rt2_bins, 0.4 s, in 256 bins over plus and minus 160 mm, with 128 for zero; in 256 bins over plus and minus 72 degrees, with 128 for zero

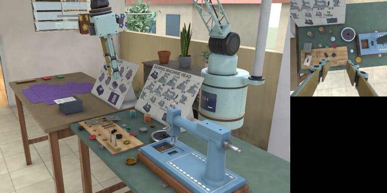R 826 76 341, -16 4 -99, 23 97 0, 55. Base. Camera 1348 1070 610, -54 -78 -32, -82 57 -1

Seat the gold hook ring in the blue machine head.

0 141 206 93 129 132 123 176 128 128 128
